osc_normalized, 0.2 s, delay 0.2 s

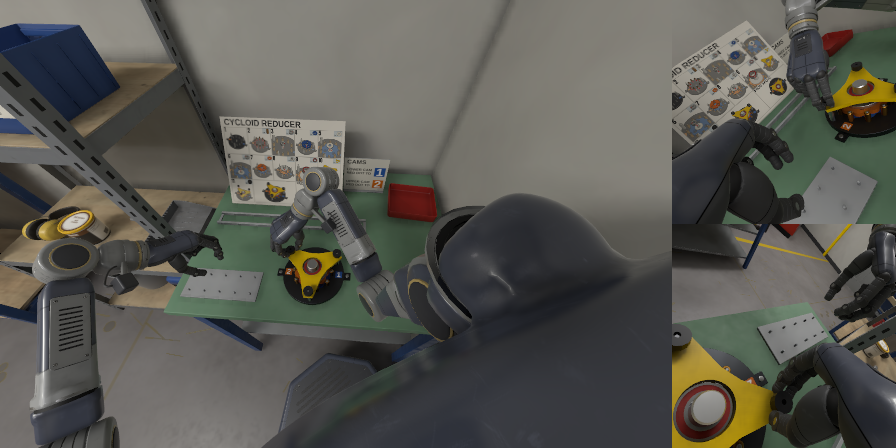R 441 -131 78, 0 0 -100, 16 99 0, 17, tips 13 31 124, 23 62 125, 6 63 125, -10 43 56, -22 42 51. L 495 64 130, -13 -22 -97, -36 92 -16, 36, tips 15 -21 124, 24 -72 125, 6 -73 125, -10 -41 66, -22 -38 59. Base. Head -36 53. Camera 95 -43 644, 49 -35 -80, -58 -81 0

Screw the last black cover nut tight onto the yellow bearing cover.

[0.002, 0.001, -0.002, -0.004, -0.006, -0.468, 0.97, 0.006, 0.007, -0.006, 0.000, 0.000, 0.000, 0.000, 0.000, 0.000, 0.000, 0.000, 0.000, 0.000, 0.000, 0.000, 0.000, 0.000, 0.000, 0.000, 0.000, 0.000, 0.25, 0.000, 0.000, 0.000, 0.000, 0.000, 0.000, 0.000, 0.000, 0.000, 0.000, 0.000, 0.000, 0.000, 0.000, 0.000, 0.000, 0.000, 0.000, 0.000, 0.000]
